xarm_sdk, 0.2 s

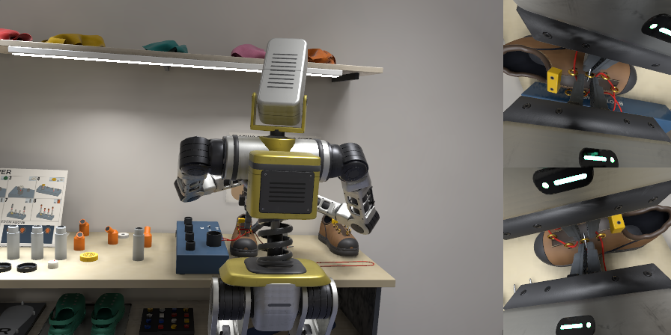R 482 -26 90, 20 68 -70, 98 -11 17, 4. L 484 2 103, 10 6 -99, -99 8 -9, 12. Base. Camera -1253 268 554, 98 -15 -13, -15 -99 6
right.set_servo_cartesian([482.0, -26.3, 89.6, 166.2, -43.5, 92.9])
right.set_gripper_position(31)
left.set_servo_cartesian([484.4, 2.4, 102.8, -174.7, 4.1, -94.1])
left.set_gripper_position(96)
base.move(0.0, 0.0, 0.0)

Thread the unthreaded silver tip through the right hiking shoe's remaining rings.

right.set_servo_cartesian([482.0, -26.2, 89.9, 166.1, -43.4, 92.9])
right.set_gripper_position(0)
left.set_servo_cartesian([483.8, 1.8, 102.8, -175.0, 3.8, -94.1])
left.set_gripper_position(3)
base.move(-0.1, 0.0, 0.0)
